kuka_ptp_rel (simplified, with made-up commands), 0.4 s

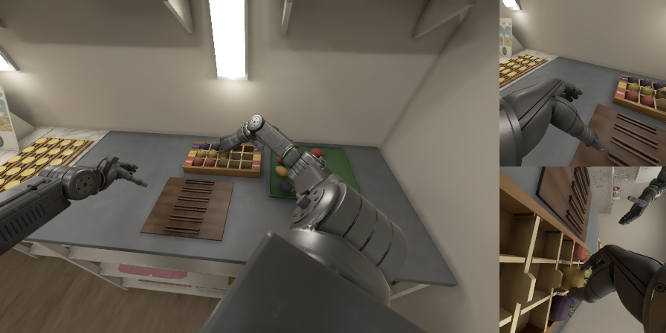R joints 23 51 -2 57 99 -64 -128, 566 -518 935, 68 -15 -72, 24 97 2, 19, tips 13 17 105, 13 60 106, 6 38 53, -9 36 47, -18 35 42. L joints 91 -2 -111 57 97 -25 63, 615 -185 1032, -19 -58 -80, -97 22 7, 81, tips 13 10 103, 18 -89 104, 3 -90 105, -11 -90 102, -24 -88 86. Torso joints 799. Base. Head -54 45. Camera 102 -69 1472, 41 -57 -71, -81 -59 0

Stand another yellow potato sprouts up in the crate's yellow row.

R: PTP_REL {A1 0.46, A2 -0.98, A3 -0.06, A4 -1.99, A5 -0.10, A6 0.08, A7 -1.90}
R: GRIP(4.7)
L: PTP_REL {A1 0.05, A2 0.02, A3 -0.05, A4 0.09, A5 -0.06, A6 0.03, A7 0.13}
